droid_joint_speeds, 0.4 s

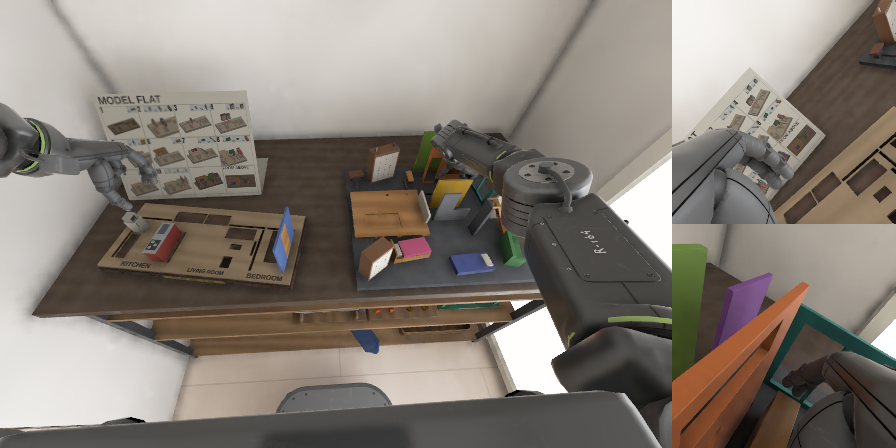R joints 81 25 -109 32 63 -67 116, 696 -406 71, 25 0 -97, 1 -100 0, 81, tips 13 -11 103, 20 89 104, 6 89 105, -9 34 56, -18 33 50. L joints 131 85 -114 127 83 -70 35, 442 310 293, -1 0 -100, -99 17 0, 48, tips 12 -9 104, 20 -69 106, 5 -70 105, -8 -34 56, -18 -32 50. Torso joints 702. Base. Camera 129 -4 585, 61 -4 -79, -6 -100 0

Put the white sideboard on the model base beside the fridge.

[0.00, 0.01, 0.00, 0.02, -0.01, 0.00, 0.01, 0.01, 0.000, 0.011, 0.002, 0.000, -0.017, 0.002, 0.000, -0.013, 0.000, 0.000, 0.000, 0.000, 0.000, 0.000, 0.000, 0.00, 0.00, 0.00, 0.00, 0.00, 0.00, 0.00, 0.40, 0.000, 0.000, 0.000, 0.000, 0.000, 0.000, 0.000, 0.000, 0.000, 0.000, 0.000, 0.000, 0.000, 0.000, 0.000, 0.000, 0.000, 0.000, 0.000]
